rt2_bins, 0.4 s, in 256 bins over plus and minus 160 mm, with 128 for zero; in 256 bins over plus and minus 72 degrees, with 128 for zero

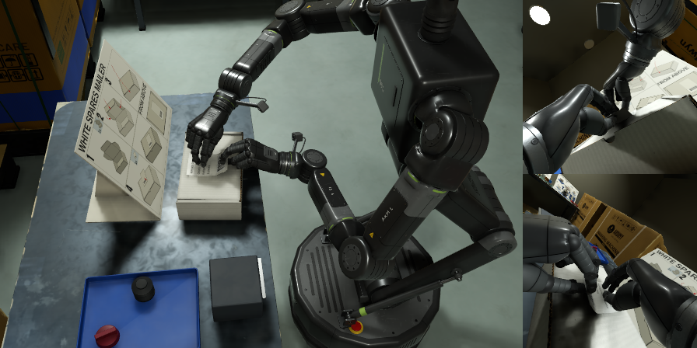R 519 -42 852, 30 41 -86, 50 70 51, 1, tips 15 40 123, 24 56 125, 6 57 126, -10 40 66, -22 39 60. L 459 -35 857, 90 -11 -43, -43 0 -90, 0, tips 15 -41 124, 23 -52 124, 6 -52 125, -10 -43 56, -22 -41 51. Base. Camera 467 879 1852, -7 -65 -76, -99 10 0

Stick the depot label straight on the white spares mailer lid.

0 127 128 120 128 128 128 232 128 126 128 128 128 128 128 128 128 128 128 128 128 128 128 130 127 135 128 129 126 255 127 140 132 129 122 130 128 122 131 128 128 128 128 128 128 128 128 128
